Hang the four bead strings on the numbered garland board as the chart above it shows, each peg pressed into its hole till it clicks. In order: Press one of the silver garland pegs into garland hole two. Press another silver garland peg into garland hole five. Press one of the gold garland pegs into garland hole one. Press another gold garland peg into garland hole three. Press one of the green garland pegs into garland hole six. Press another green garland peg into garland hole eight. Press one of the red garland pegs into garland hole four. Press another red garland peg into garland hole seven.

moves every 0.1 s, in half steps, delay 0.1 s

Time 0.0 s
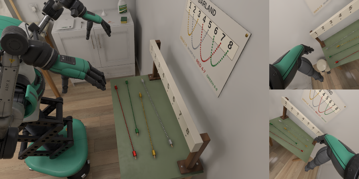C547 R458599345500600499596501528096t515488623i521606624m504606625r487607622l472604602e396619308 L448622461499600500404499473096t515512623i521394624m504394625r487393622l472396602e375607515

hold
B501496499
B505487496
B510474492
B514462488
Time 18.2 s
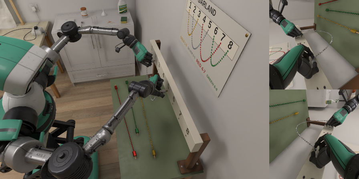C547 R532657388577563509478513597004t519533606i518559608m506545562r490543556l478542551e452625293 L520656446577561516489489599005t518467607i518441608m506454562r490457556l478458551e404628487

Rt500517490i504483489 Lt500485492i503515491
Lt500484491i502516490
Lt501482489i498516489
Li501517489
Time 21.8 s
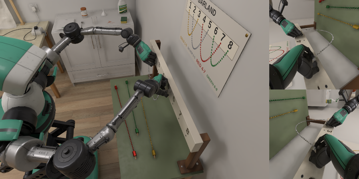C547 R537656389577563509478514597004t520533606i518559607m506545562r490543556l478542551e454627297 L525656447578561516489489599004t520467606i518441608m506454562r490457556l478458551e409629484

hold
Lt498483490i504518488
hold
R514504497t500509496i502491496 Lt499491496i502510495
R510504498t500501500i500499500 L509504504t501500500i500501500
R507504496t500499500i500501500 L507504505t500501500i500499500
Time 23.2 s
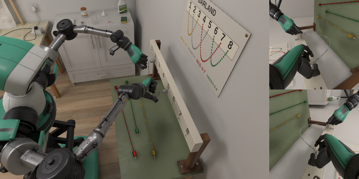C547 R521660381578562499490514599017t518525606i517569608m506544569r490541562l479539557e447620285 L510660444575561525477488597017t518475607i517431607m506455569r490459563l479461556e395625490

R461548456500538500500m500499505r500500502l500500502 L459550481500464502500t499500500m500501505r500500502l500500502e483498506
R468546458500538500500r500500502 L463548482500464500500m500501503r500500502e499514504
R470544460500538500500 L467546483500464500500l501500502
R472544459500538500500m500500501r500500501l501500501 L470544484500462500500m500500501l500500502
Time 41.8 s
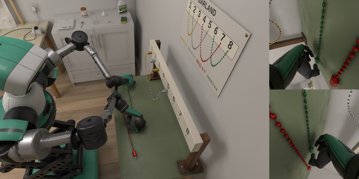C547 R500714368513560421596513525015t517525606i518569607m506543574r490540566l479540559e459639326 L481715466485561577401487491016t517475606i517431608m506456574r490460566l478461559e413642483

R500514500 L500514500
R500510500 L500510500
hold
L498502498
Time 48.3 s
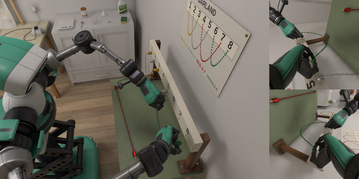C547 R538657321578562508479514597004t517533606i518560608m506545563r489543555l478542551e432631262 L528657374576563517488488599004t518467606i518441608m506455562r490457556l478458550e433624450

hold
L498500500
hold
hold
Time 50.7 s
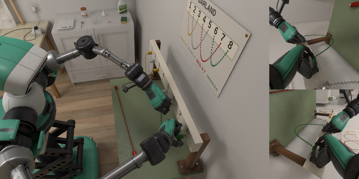C547 R542657329579561507482513598004t518533607i518559608m506545563r489544555l478542551e436630265 L534657368576563517488488599004t518467606i518441608m506455562r490457556l478458550e437626441

Lt500493496l500500501
Rt501511494i502490494
Rt501513493i503488493
Rt501515492i503487492
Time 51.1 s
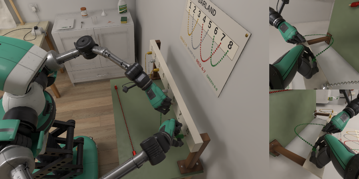C547 R542657329579561507482513598004t518533606i519559608m506545563r489544555l478542551e436630266 L534657368576563517488488599004t518467606i518441608m506455562r490457556l478458551e437626441

Rt500510495i501491495m500500499 Lt500492495i502509495
Lt500490494i502511494
Rt501512494i498489494 Lt500488493i502512493
R502500502t501511495i501490495 L502500502t500493496i501508496
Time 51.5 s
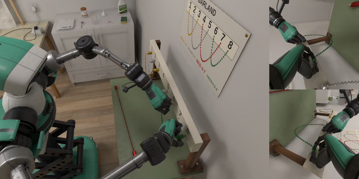C547 R542657329579561507482513598004t518533607i518559608m507545562r489544555l478542551e436630265 L534657368576563517488488599004t518467606i518441608m506455562r490457556l478458551e437626441

Rt501512493i502489494m500500501 L504500501t500492496
Rt501514492i503488493 Lt500490495i502510495
Rt501515491i502487492 Lt500488493i502512493
Rt500511495i500490495 Lt501486492i503514492
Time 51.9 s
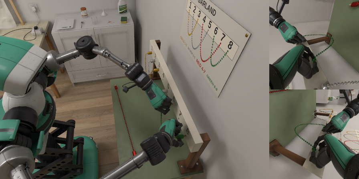C547 R542657328579561506482513598004t519533606i524558608m506545563r489544555l478542551e436630266 L534657368576563517488488599004t518467606i518441608m506455562r490457556l478458551e437626441

R501502504t500512494i496489494 Lt500485491i503515491
R505502505t501514493i497488493 L505500503t501483490i504517490
R509500502t502516491i502486491 L509500502i504517489
R510500500t501518490i503484490 L511502502
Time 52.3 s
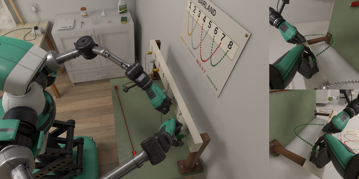C547 R543657329579561507482513598004t519533607i519559608m506545563r489544555l478542551e437630266 L534656368576563516488488599004t519467606i518441608m506455562r490457556l478458551e437626441

R511502502t501519489i502483489 L511502504
R513500501500502500500i504483490 L512502506
R511502504 L513502505
R511500502 L512502506
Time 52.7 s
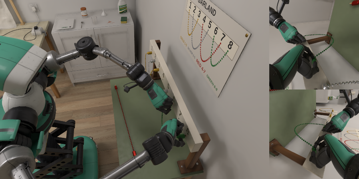C547 R544657329579561506482513598004t519533607i518559608m506545563r489544555l478542551e438630267 L536656368576563516488488599004t519467606i518441607m506455562r490457556l478458551e437627440

R515502501 L513502505
R518502500 L516504507500500500500
R521502501 L518504506
R521504501 L520504508
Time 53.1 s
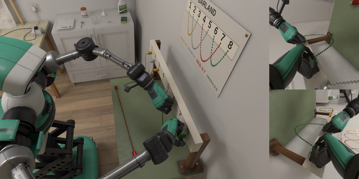C547 R544657329579561506482513598004t520533606i518559608m506545563r489544555l478542551e439630268 L536656368576562516489488599004t520467606i518441607m506455562r490457556l478458551e437628439

R521504501 L523504509
R521504501 L525506509t497482489i503516491
R521504501 L523506509
R521504501 L520506508
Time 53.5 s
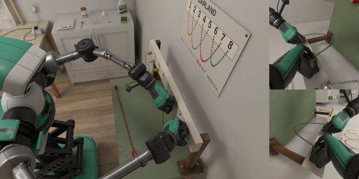C547 R546657329579561506482513598004t520533606i518559608m506545563r489544555l478542551e440630269 L538656369577562516489488599004t519467606i519441607m506455562r490457556l478458551e438629438

R519504502 L518506506
R517504502
hold
hold
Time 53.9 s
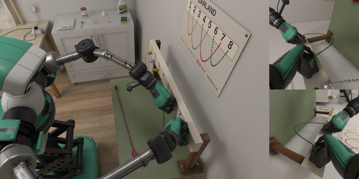C547 R547656329579561506482513598004t520533606i518559608m506545563r489544555l478542551e441630270 L539656369577562516489488599004t519467606i520441608m506455562r490457556l478458551e438629438

hold
hold
hold
Rt499518490
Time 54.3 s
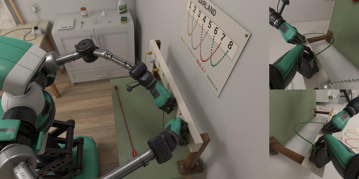C547 R547656329579561506482513598003t520533606i518559608m506545563r489544555l478542551e441630270 L539656369577562516489488599004t519467606i520441608m506455562r490457556l478458551e438629438

hold
hold
hold
hold
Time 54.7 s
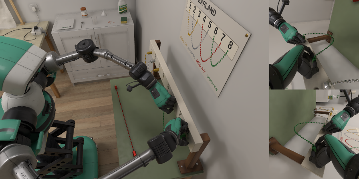C547 R547656329579561506482513598004t520533606i518559608m506545563r489544555l478542551e441630270 L539656369577562516489488599004t519467606i520441608m506455562r490457556l478458551e438629438

hold
hold
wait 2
R510504500t499510495i502491495e499492504
R508504500t500500499i500499500
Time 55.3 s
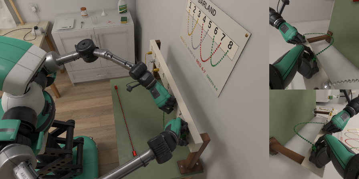C547 R547656329579561506482513598004t520533606i518559608m506545563r489544555l478542551e440630270 L539656369577562516489488599004t519467606i520441608m506455562r490457556l478458551e438629438

R506504501t500499500i500501500
R504506499t500498500i500502500
R496506499t500497501i500502500
R483506498t500497501i500503500
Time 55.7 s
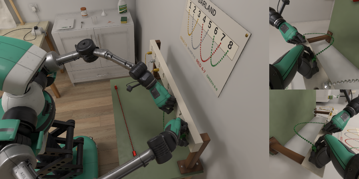C547 R546657329579561506483513598007t521531606i518561608m506545563r489544555l478542551e440629269 L539656369577562516489489599004t519467606i520440608m506455562r490457556l478458551e438629438

R468504495498502500500t500497500
R459504493t499499499i499502500m500499502r500499501l500499501
R474504496t498501499m500499505r501497503
R493506497m500498507r500499504l501498505
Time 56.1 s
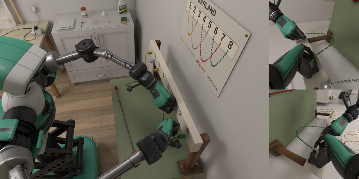C547 R539657328579561505484514598010t520529606i518564608m506544565r490542557l478541551e434630264 L539656369577562516489488599004t519467606i520441608m506455562r490457556l478458551e438629438

R504506501t498501500m500499507r500498507l501499504
Rm500500506r500499506l501499506
Rr500500504
Rr500500502l501499503
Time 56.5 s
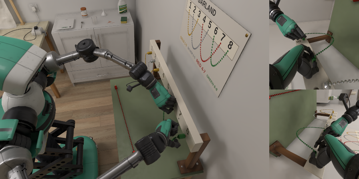C547 R539657328579561505483514598009t518530606i518564608m507543573r490540564l479539558e434630264 L539656369577562516489489599004t519467606i520440608m506455562r490457556l478458551e438629438

R506504499m500500501r500500502l500500502
R510506498l500500501
R510506498
hold
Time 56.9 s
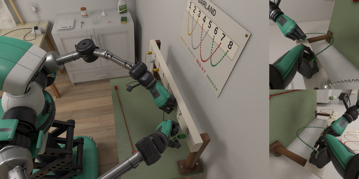C547 R539658328579561505483514598009t518530606i518564608m507543574r490540566l479539559e434630264 L539656369577562516489489599004t519467606i520440608m506455562r490457556l478458551e438629438

hold
R504500501t500504500i501495500
R502498502t500505500
R505498503i501495500 Lt499483491i502517490
Ri501495500
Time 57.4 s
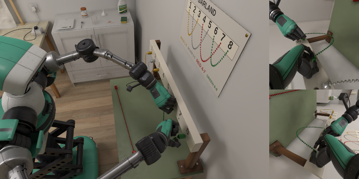C547 R539657328579561505483514598002t518534606i519559608m507543574r490540566l479539559e434630264 L539656369577562516489488599004t519467606i520440608m506455562r490457556l478458551e438629438

R508504500i500495500
R510504500t500502500i500495500
R515504501t499503500i500495499
R519502502t500503500i501495499
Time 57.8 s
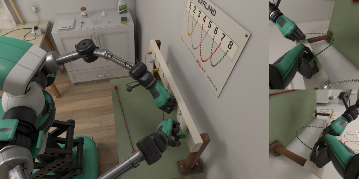C547 R540657328579561505483514598000t518536606i519554608m507543574r490540566l479539559e435630265 L538656369577562516489488599004t518467606i518441608m506455562r490457556l478458551e438629438

R523502503t500502499i501497498
R527504502t500503499i501496498m500500499r500500499l500500499
R531506501t499503499m500500498r500500498l500500498
R527506502
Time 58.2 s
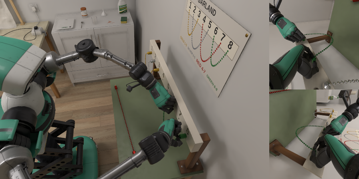C547 R542657329579561505483514598000t519535605i519554607m507543573r490540565l478539558e437630266 L538656369577562516489488599004t518467606i518441608m506455562r490457556l478458551e438629438

R527504500500502500500m500500498r500500498
hold
hold
hold
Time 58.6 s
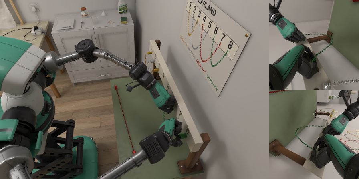C547 R542657329579561505483514598000t520536604i520555606m507543571r490540563l478539557e437630266 L538656369577562516489488599004t518467606i518441608m506455562r490457556l478458551e438629437

hold
hold
hold
hold
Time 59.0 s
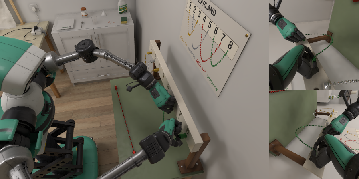C547 R542657329579561505483514598000t520536604i520555606m507543571r490540563l478539557e437630266 L538656369577562516489488599004t518467606i518441608m506455562r490457556l478458551e438629437

hold
hold
hold
hold
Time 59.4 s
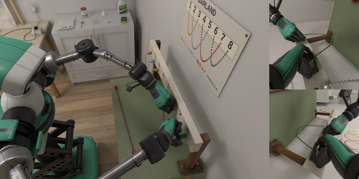C547 R542657329579561505483514598000t520535604i520555606m507543571r490540563l478539557e437630266 L538656369577562516489488599004t518467606i518441608m506455562r490457556l478458551e438629437

hold
hold
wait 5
R520506499l501500499e501492506 L513504505t499487494i502513493
R514506499t498499501i499501501m500500501r500500501l501500500 L512504506t500496498i501504498e498492500
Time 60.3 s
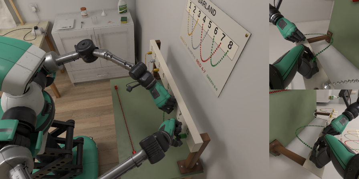C547 R542657329579561505483514598000t520535604i520555606m507543571r490540563l478539557e437629266 L538656369577562516489488599004t518467606i518441608m506455562r490457556l478458551e438629438

R508504498t498494502i499509501m500500502r500500502l500500502 L509504504t500501500i500499500
R499504496t498491502i498514501l500500502 L505502505t500502500
R480502494t498491502i498513501m500500502r500500502l500500502 L487500499t500503500i500498500
R457496493 L465496498t500503500i500498500
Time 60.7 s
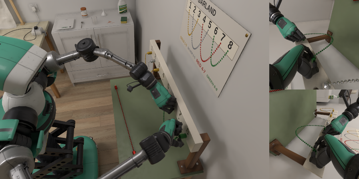C547 R542658328579561505484514598011t518529606i518565607m507543573r490540565l479539559e435629264 L539657369577562516488488599006t518468606i518439608m506455562r490457556l478458551e437627439

R441498493500504500500t499498500i499502501 L440498499500494500500t499506501i499493500m500501502r500501502l500501501
R433508495498510500500t500500499e474506475 L427508511500488500500i499493500m500501507r500502504l501502504e472460547
R445526500498520500500i500499500e461500472 L429524531500478500500t499503500m500502507r500503505l501503504
R461540507500530500500e471500480 L442538552500468502500m500501507r500501506l501501505
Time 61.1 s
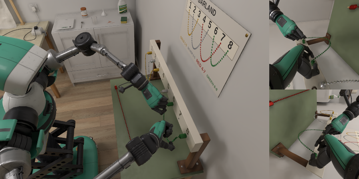C547 R530659327579561500489514598016t517525606i517569608m507543574r490540566l479539560e426630257 L526658370576562521482488598015t517474607i517432608m506456567r490458559l478460553e432620449

R470542511500532500500e480502486 L450542561500462502500m500500505
R472544511500532500500e495508495 L453546562500462502500m500499504r500499503l501500503
R476540510500534500500 L455544564500462502500r500500502l500500502
R476542512500534500500 L455542564500460502500r500500502l500500502
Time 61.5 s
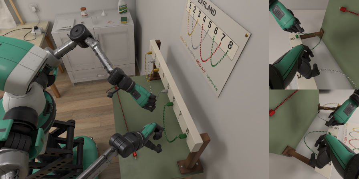C547 R523668328577561482512514598015t517525606i517568608m507543574r490540566l479539560e424631255 L515667384567562540457488590015t517474606i517431608m506457573r490459564l479461558e427617456

R478542511500532500500 L455544564500460502500m500500501
R478540511502532500500 L457542563502460500500r500501501
R478540511502534498500 L457542563502460502500r500501501
R476540512500534498500 L455542564500462502500
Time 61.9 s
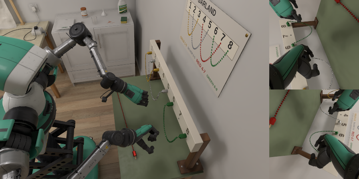C547 R518677329570561464535514593015t517525606i517568608m507543574r490540566l479539560e427631258 L505676399553562558434488574016t517474606i517431608m506456574r490460566l478461559e426618461

R476538510500532500500 L453542564500462502500
R474538510500532500500 L453542564502460502500e496506511
R474538510500534500500 L451540563502460502500e497504507
R474536510500534500500 L451538563502460502500e498508509
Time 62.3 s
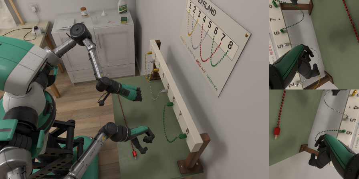C547 R512686331560561448556514581015t517525606i517568608m507543574r490540566l479539560e434631263 L494685413535562570416487553016t517474606i517431608m506456574r490460566l478461559e424620464

R474534510500532500500 L449536563500460502500e497512513
R471534509500532500500 L447536563500460502500e497514513
R471532509500532500500 L447534563502460502500
R471534509500532500500 L446534562502460502500
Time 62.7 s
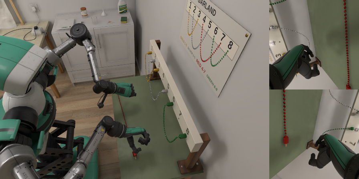C547 R506693332546560435574514565015t517525606i517568608m507543574r490540566l479539560e442631272 L482693426513562577405487527016t517474606i517431608m506456574r490460566l478461559e423623468

R473534508500532500500 L446536562502460502500
R475534508498532500500 L447536565502462502500e490516521
R475536508498532500500e534514552 L447536565500462502500
R477538507500532500500e530514553 L451538565500462502500
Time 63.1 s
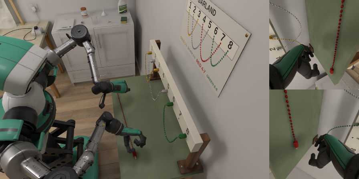C547 R499701334530560426588514546015t517525606i517568608m507543574r490540566l479539560e450633282 L470700440492562578401487500016t517474606i517431608m506456574r490460566l478461559e421627473

R483542508500528500500 L462544560500466502500
R492544508500522500500 L477544552502474502500
R497540505500516502500 L489540540502482502500
R501526504500510500500 L498526525500488500500
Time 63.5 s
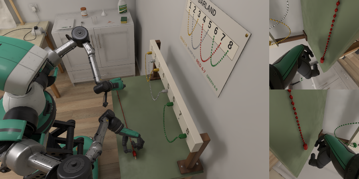C547 R496710335515560421595513529015t517525606i517568608m507543574r490540566l479539560e454638290 L462709452474561575404486477016t517474606i517431608m506456574r490460566l478461559e419633476

R500514502500504500500 L501514512
hold
R500498500
hold
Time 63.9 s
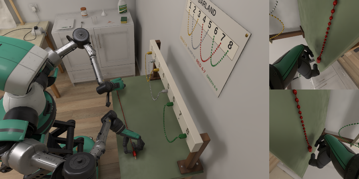C547 R496712335513560421596513526015t517525606i517568608m507543574r490540566l479539560e455640292 L462712454471561573404486474016t517474606i517431608m506456574r490460566l478461559e419634477

hold
hold
R498498500
R496496501 L500498498
R496496501
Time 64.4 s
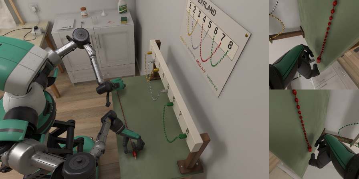C547 R496712336513560421596513526015t517525606i517568608m507543574r490540566l479539560e455640292 L463712454471561574404486474016t517474606i517431608m506456574r490460566l478461559e419634477

hold
hold
R502506500 L498508498
R502514500 L493516497502500502500
R502520500 L496520499
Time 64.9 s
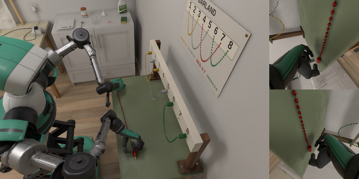C547 R496713335513560421596513526015t517525606i517568608m507543574r490540566l479539560e455640292 L462713454471561574404486474016t517474606i517431608m506456574r490460566l478461559e420635476

R500520500 L498518500500500500500
R500516500 L500516500
R498512500 L498512500
hold
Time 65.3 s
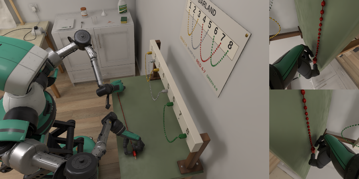C547 R496716336513560421596513526015t517525606i517568608m507543574r490540566l479539560e456642293 L462717454471561574405486474016t517474606i517431608m506456574r490460566l478461559e421637476

R500502500
L500502500i500501500
hold
Rt500502500i500498500 Lt500497500i500503500
Rt501505500i501495500 Lt500495500i500505500
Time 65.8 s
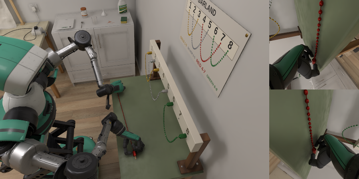C547 R496717336513560421596513526015t517526606i517568607m507543574r490540566l479539560e456642293 L462717454471561574404486474015t517474606i517432608m506456574r490460566l478461559e421637476

hold
Ri500495500 Li500505500
Rt500502500i501495500 Li500505500
Lt500499500i500505500
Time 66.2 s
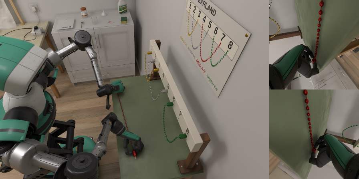C547 R496717336513560421596513526007t518530606i518562608m507543574r490540566l479539560e456642293 L462717454471561574404487474008t517469606i518436608m506456574r490460566l478461559e421637476

Rt500502500i501495500 Lt501498500i501505500
Rt500501499i500497499 Lt501497500i501505500
Rt501508496i502492495m500500498r500500498l500500498 Lt500499499i500503499
Rt502515492i503486491m500500497r500500497l501500497 Lt501492496i502509495m500500498r500499498l501500498
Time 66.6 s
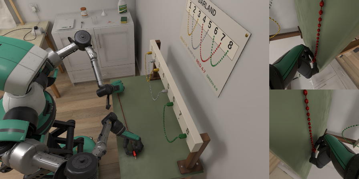C547 R496717336513560421596513526005t518531606i518560607m507543573r490540565l479539559e456642293 L462717454471561574404486474005t518468607i518439608m506456574r490460566l478461559e421637476

Rt501512494i502489494m500500497 Lt501485492i503515491m500500497r500500497
Rt500512494i502489494m500500497r500500497l501501497 Lt502483491i503516490m500500497r500500497l501500497
R500498500t500508496i502492496m500500497r500500497 L498502498t502482490i503517490m500500497r500500497
R500492500500498500500t499505497i501494497m500500497l500500498 L497498497500504502500m500500497r500500497l500500498
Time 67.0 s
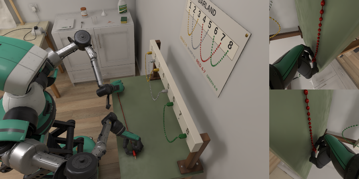C547 R496717336513560421596513526004t519533606i519559607m507543569r490540561l479540555e456642293 L462716454471561574404487474003t519467606i520441607m507456571r490460563l479461556e421637476

R500486502500494500500m500500497r500500497l500500498 L499490496500506502500m500500497r500500497l500500498e498486498
R497476507500488500500m500500497l500500498 L501478496500510500500t501484491i503516491m500500497r500500497l500499498
R495470507500484500500 L500470492500516500500t500488494i502512494m500500497r500500497l500499498
R495470507500482500500m500500497r500501498l500501498 L498470490500518502500t499492496i501508496m500500497l500499498
